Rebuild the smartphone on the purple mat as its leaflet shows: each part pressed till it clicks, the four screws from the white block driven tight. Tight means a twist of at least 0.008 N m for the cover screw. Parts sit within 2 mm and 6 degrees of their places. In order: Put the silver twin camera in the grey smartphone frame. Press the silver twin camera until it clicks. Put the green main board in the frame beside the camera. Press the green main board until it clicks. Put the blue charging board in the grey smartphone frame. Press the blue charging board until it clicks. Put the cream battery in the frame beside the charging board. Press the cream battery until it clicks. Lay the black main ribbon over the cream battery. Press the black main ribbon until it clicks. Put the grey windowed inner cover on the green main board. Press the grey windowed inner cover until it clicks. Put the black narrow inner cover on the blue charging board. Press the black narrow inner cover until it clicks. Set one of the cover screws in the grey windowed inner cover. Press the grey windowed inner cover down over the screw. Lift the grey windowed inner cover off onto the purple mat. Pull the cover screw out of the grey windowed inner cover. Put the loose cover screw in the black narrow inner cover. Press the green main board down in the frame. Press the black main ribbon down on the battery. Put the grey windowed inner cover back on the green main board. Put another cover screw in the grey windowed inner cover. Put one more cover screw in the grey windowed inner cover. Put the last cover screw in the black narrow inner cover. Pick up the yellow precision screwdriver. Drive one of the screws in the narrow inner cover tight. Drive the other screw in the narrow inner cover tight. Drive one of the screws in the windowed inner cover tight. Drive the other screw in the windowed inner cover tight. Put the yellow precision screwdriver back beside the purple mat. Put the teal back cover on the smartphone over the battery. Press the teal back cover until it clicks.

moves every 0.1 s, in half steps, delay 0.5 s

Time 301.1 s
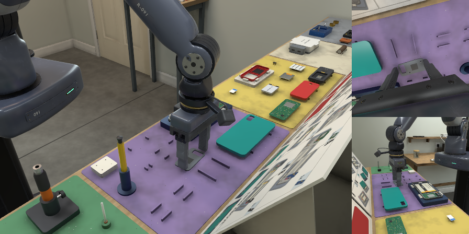C534 R510611380498600497441496419069e461486397

hold
R498500501
hold
R498500501
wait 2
R498500501500500500494
hold
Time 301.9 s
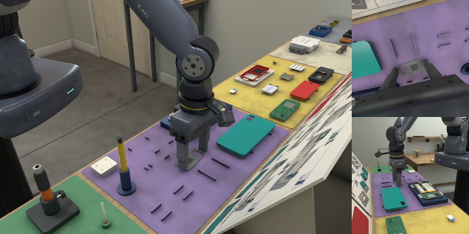C534 R510612380498600497441496419069e461486397

hold
R497500499500500500494
hold
R497500499500500500493
hold
R497498499500500500504
hold
